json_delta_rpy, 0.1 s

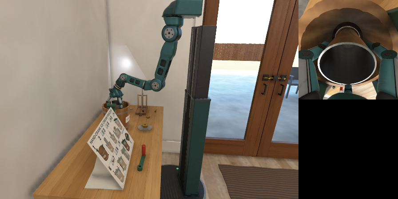R 456 -157 179, -1 0 -100, -100 -8 1, 102, tips 0 -62 153, 51 29 153, -50 29 153. Base. Camera 314 1166 710, -8 -94 -33, -100 8 1

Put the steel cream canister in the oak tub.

{"arm": {"position": {"x": 0.3, "y": -0.1, "z": -1.2}, "grip": 0.59}}
